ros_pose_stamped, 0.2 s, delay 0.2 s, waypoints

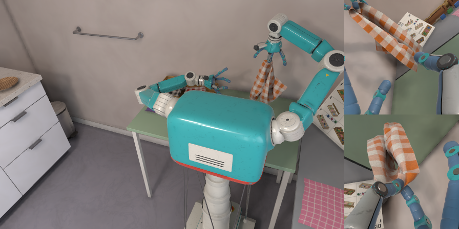R 450 -122 436, 24 7 -97, 97 -12 23, 0, tips 0 -5 124, 75 0 122, 0 7 123, -75 0 122. L 403 79 280, 6 -100 -3, -100 -6 0, 50, tips 0 32 123, 96 0 108, 0 -32 123, -96 0 108. Base. Camera -833 -241 1095, 68 38 -62, 42 -90 -9
right_pose: {position: {x: 0.4501, y: -0.1216, z: 0.4356}, orientation: {x: 0.739, y: 0.662, z: 0.114, w: 0.055}}
right_gripper: {position: 0.0000}
right_thumb: {thumb_x: 0.0000, thumb_y: -0.0048, thumb_z: 0.1239}
right_index: {index_x: 0.0752, index_y: 0.0000, index_z: 0.1216}
right_middle: {middle_x: 0.0000, middle_y: 0.0067, middle_z: 0.1226}
right_ring: {ring_x: -0.0752, ring_y: 0.0000, ring_z: 0.1222}
left_pose: {position: {x: 0.4030, y: 0.0787, z: 0.2799}, orientation: {x: 0.525, y: -0.492, z: 0.506, w: 0.476}}
left_gripper: {position: 0.0502}
left_thumb: {thumb_x: 0.0000, thumb_y: 0.0318, thumb_z: 0.1232}
left_index: {index_x: 0.0961, index_y: 0.0000, index_z: 0.1082}
left_middle: {middle_x: 0.0000, middle_y: -0.0318, middle_z: 0.1233}
left_ring: {ring_x: -0.0963, ring_y: 0.0000, ring_z: 0.1085}
base: {forward: 0.0000, left: 0.0000, turn_left: 0.000}

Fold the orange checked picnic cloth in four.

right_pose: {position: {x: 0.4505, y: -0.1215, z: 0.4363}, orientation: {x: 0.700, y: 0.702, z: 0.116, w: 0.058}}
right_thumb: {thumb_x: 0.0000, thumb_y: 0.0283, thumb_z: 0.0926}
right_index: {index_x: 0.0756, index_y: 0.0000, index_z: 0.1214}
right_middle: {middle_x: 0.0000, middle_y: -0.0342, middle_z: 0.0784}
right_ring: {ring_x: -0.0759, ring_y: 0.0000, ring_z: 0.1217}
left_pose: {position: {x: 0.4012, y: 0.0752, z: 0.2699}, orientation: {x: 0.528, y: -0.493, z: 0.506, w: 0.472}}
left_gripper: {position: 0.0495}
left_thumb: {thumb_x: 0.0000, thumb_y: 0.0309, thumb_z: 0.1232}
left_index: {index_x: 0.0964, index_y: 0.0000, index_z: 0.1080}
left_middle: {middle_x: 0.0000, middle_y: -0.0314, middle_z: 0.1233}
left_ring: {ring_x: -0.0966, ring_y: 0.0000, ring_z: 0.1081}
base: {forward: 0.0008, left: 0.0000, turn_left: 0.000}
